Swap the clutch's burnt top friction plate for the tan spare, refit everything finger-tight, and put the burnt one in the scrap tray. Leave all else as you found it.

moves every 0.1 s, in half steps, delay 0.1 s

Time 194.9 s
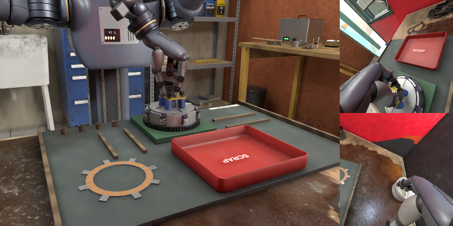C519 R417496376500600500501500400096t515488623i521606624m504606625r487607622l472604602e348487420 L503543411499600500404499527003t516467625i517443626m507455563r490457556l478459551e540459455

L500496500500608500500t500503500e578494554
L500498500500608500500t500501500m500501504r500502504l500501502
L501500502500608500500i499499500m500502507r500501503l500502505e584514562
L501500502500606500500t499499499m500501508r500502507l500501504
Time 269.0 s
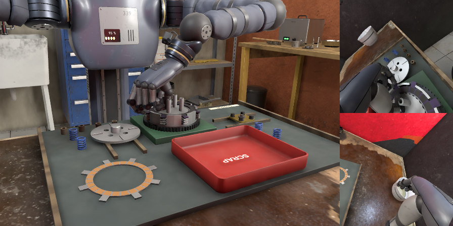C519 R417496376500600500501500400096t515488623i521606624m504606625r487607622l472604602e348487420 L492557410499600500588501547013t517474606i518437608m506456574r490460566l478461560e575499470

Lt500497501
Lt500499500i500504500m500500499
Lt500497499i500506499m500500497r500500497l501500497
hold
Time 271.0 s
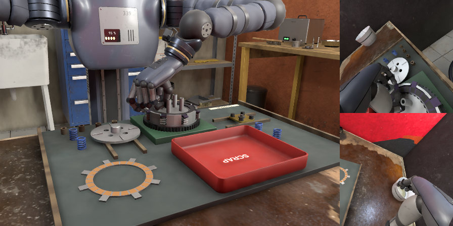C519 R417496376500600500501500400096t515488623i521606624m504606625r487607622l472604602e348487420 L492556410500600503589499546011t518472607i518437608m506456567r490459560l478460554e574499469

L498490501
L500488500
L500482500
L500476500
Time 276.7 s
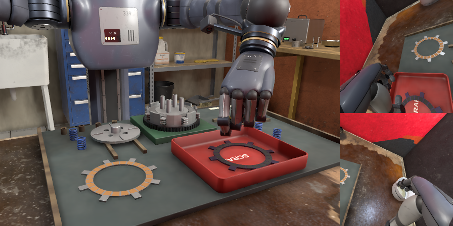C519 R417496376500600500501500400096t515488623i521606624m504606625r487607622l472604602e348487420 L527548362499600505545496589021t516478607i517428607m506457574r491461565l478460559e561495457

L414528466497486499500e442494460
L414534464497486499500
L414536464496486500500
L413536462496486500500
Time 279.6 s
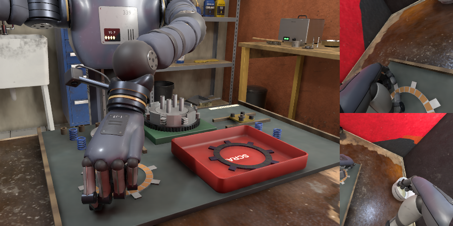C519 R417496376500600500501500400096t515488623i521606624m504606625r487607622l472604602e348487420 L479569342500600499519501598011t517473606i518436607m506457574r491460566l479461560e514510440

Lt501500500i500501500
Lt501498499i501503499m500500498r499500498l500499498
Lt501497498i501504498m500500497r500500497l500500497
Lt501496498m500500497
Lt500496498m500500497r500500497l501500497
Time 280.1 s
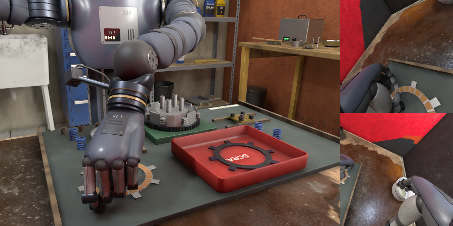C519 R417496376500600500501500400096t515488623i521606624m504606625r487607622l472604602e348487420 L479569342500600499519501598010t518472607i518436608m507457572r490460564l479461558e514510440

Lm500500497r500500497
hold
Lm500500497r500500497l500500498
L500502500
L500492500m500500497l500499498
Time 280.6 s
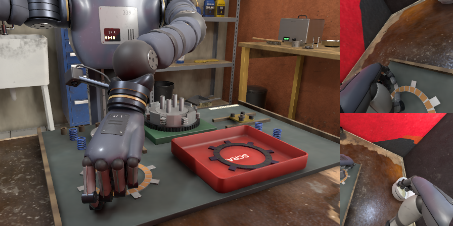C519 R417496376500600500501500400096t515488623i521606624m504606625r487607622l472604602e348487420 L479569342500600499519501598010t518472607i518436608m507457568r491460561l479461555e514510440

L501478502502504499500r499499498
L502464512500510500500
L506458526500520500500m500499499l500499499
L512462543502534499500
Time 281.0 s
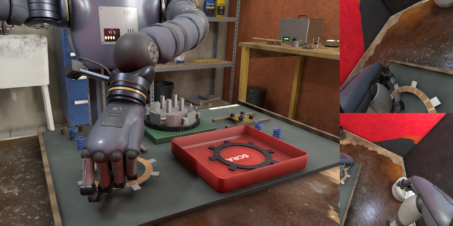C519 R416496376500600500501500400096t515488623i521606624m504606625r487607622l472604602e348487420 L479565343500600499523501597010t518471607i518436608m507457566r490460558l479460553e517508440

L513470557503546501500m500499499r500498499
L514472565503554501500e584494524
L516472571503558501500
L518472575503560503500
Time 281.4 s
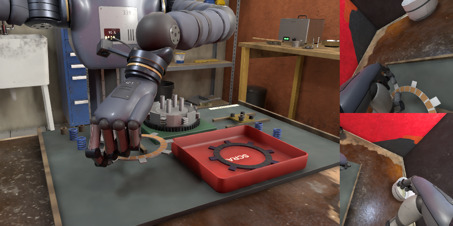C519 R417496376500600500501500400096t515488623i521606624m504606625r487607622l472604602e348487420 L481559353500600500548500588011t518471607i518436608m507456565r490459558l478459552e535505443

L516474575503562503500
L516472575503562503500
L516472575503562503500
L516472575503562503500e527500513
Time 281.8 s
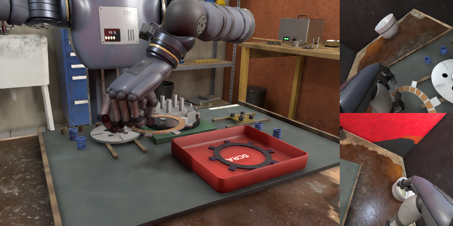C519 R417496376500600500501500400096t515488623i521606624m504606625r487607622l472604602e348487420 L485552371499600501585500553011t518471607i518436608m507455564r490458557l478459552e548507449

L515472573503562503500e519498510
L515472573503562503500e517496511
L516472575503562503500
L516472575503562503500
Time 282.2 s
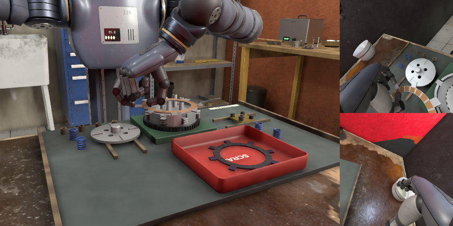C519 R417496376500600500501500400096t515488623i521606624m504606625r487607622l472604602e348487420 L488545387498600503600502509011t518471607i518436608m507455564r490458557l478459552e553507452

L515472573503562503500
L515472573503562503500
L515472573504562505500
L516472575504560505500e508490503
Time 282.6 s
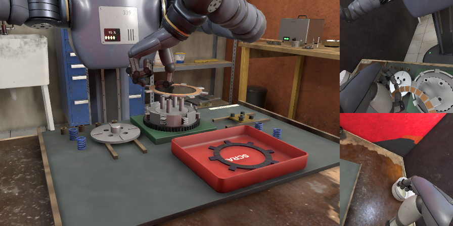C519 R417496376500600500501500400096t515488623i521606624m504606625r487607622l472604602e348487420 L492539404498600504593504463011t518471607i518436608m507455564r490458557l478459552e556507453

L516472575501560504500e511488507
L514478572501560504500e510474505
L514490565502556506500e514468508
L512512553503546503500e512482508
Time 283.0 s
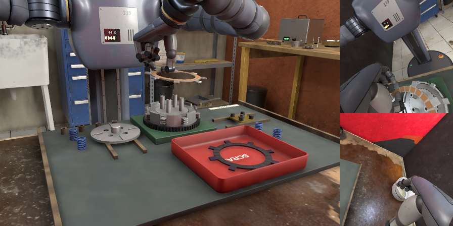C519 R417496376500600500501500400096t515488623i521606624m504606625r487607622l472604602e348487420 L496534420497600506567507426011t518471607i518436608m507455564r490458557l478459552e558504455

L509534540503534501500e509492507
L505544524503518501500e509494507
L502546510501508502500e507506506
L501546502e501520502
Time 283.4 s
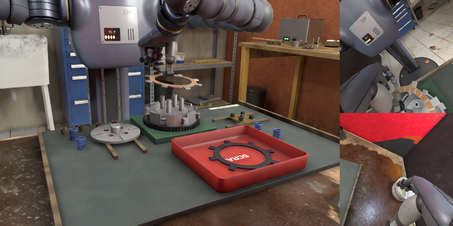C519 R417496376500600500501500400096t515488623i521606624m504606625r487607622l472604602e348486420 L498539429496600508546509412011t518471607i518436608m507455564r490458557l478459552e561501457

L500544500e501520502
L500538500
L500528500
L500516500
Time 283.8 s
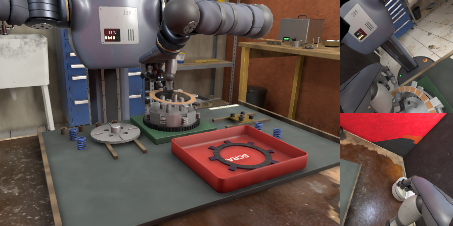C519 R417496376500600500501500400096t515488623i521606624m504606625r487607622l472604602e348487420 L498549429496600508544509411011t518471607i518436608m507455564r490458557l478459552e561505457

hold
Lt499497498i501505498
hold
L500500500
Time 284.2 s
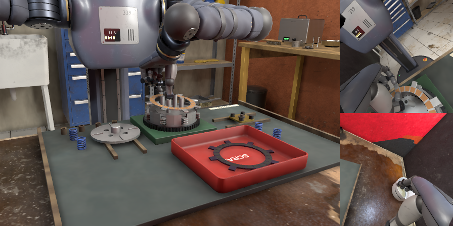C519 R417496376500600500501500400096t515488623i521606624m504606625r487607622l472604602e348487420 L498551429496600508545509411011t518471607i518436608m507455564r490458557l478459552e561506457

L498506501
L496510501498500501500
L498510501
L500508500498498501500
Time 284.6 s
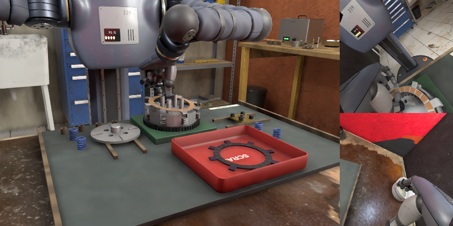C519 R417496376500600500501500400096t515488623i521606624m504606625r487607622l472604602e348487420 L497552429496600507545508411011t517471607i518436608m507455564r490458557l478459552e561507457

L500506500
L501502502500500500500
hold
hold
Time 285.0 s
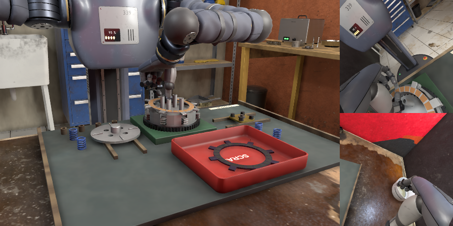C519 R417496376500600500501500400096t515488623i521606624m504606625r487607622l472604602e348487420 L497554429496600507545508411011t517471607i518436608m507455564r490458557l478459552e561507457

L500490500
L500484500
L500488500
hold
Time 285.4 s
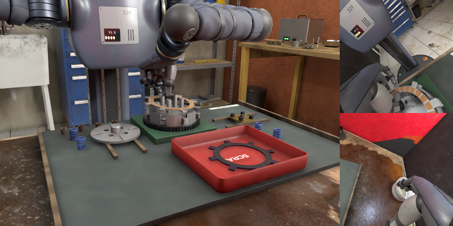C519 R417496376500600500501500400096t515488623i521606624m504606625r487607622l472604602e348487420 L497552429496600507545508411011t517471607i518436608m507455564r490458557l478459552e561507457

hold
hold
L500506500503498497500
L500510500505496496500
L500512500503496497500
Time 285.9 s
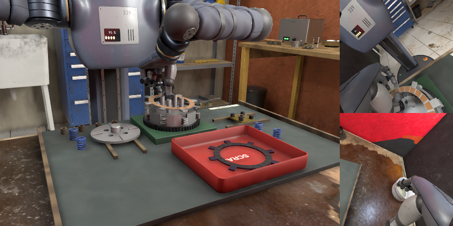C519 R417496376500600500501500400096t515488623i521606624m504606625r487607622l472604602e348487420 L497552429497600508546508411011t517471607i518436608m507455564r490458557l478459552e561507457

L500510500
hold
hold
hold
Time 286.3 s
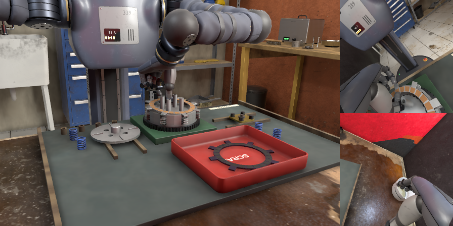C519 R417496376500600500501500400096t515488623i521606624m504606625r487607622l472604602e348487420 L497554429498600509547509412011t517471607i518436608m507455564r490458557l478459552e561508457

L498504501497500499500
L498508501495500498500
L501508502494500496500
L501508502494500496500
L500508500495500498500
